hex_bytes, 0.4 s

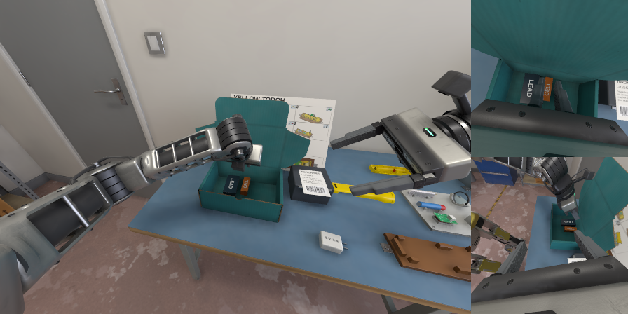R 208 183 233, -79 57 21, 6 -27 96, 94. L 29 316 411, 15 79 60, 97 -1 -24, 19. Base. Camera 1242, 0 58 81, 100 0 0

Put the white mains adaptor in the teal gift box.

3DC65786F7CC7A6A2E39892A44A5D86D38B7942F08800800800
